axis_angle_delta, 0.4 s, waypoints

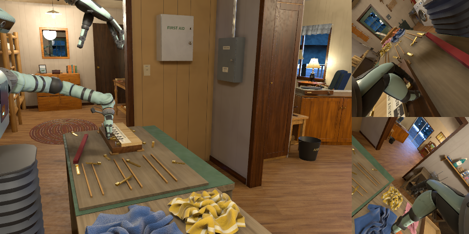R 379 -411 521, 0 0 -100, 100 0 0, 81, tips 13 -10 103, 18 89 104, 3 90 105. L 503 284 61, -6 0 -100, -2 100 0, 13, tips 12 -21 105, 12 -59 105, 6 -36 61. Base. Camera 258 -1178 506, 39 89 -23, 92 -40 1

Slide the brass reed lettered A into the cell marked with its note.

right position: 0.1 0.0 0.0; rotation: 0.75 0.65 -0.11 0.1
left position: 1.7 0.1 -0.1; rotation: 0.57 0.66 -0.49 0.1; gripper: 1.4; thumb: 0.0 0.0 0.0; index: 0.0 0.1 0.0; middle: 0.0 -0.1 0.1
base: 0.0 0.0 0.0
